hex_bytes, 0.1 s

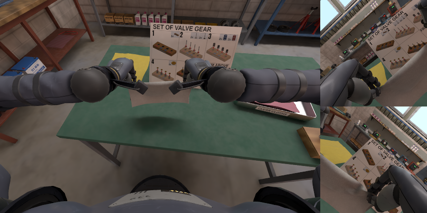R 99 342 361, -5 93 37, -14 -38 92, 0, tips 15 34 124, 20 49 125, 4 49 125, -12 47 122, -28 49 110. L -104 341 361, 7 93 37, -15 38 -91, 0, tips 16 -34 124, 22 -48 125, 5 -46 125, -12 -47 121, -28 -49 109. Base. Head 0 55. Camera 540, 0 82 57, 100 0 0

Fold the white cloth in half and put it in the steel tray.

800800800800800800FFF800800800800800800800800800800800800800800800800800800800800800FFF800800800800800800800800800800800800800800800800800800800800
